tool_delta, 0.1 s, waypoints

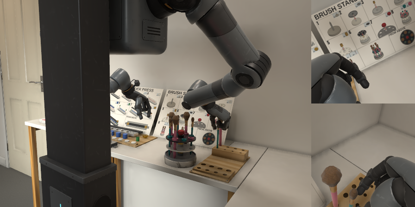R 293 304 1151, 3 90 44, 96 10 -28, 9, tips 17 29 123, 25 64 125, 6 44 75, -13 40 67. L -52 274 1247, 20 97 -16, -54 -2 -84, 20, tips 17 -21 123, 26 -71 124, 6 -44 75, -13 -40 67. Base. Camera 1250, 0 17 99, 100 -1 0

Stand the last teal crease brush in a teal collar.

R504498503500500500495t500505500i500495500m500500499r500500498 L500500500501500500499t500501500i500501500m500500499r500500500 B500500500
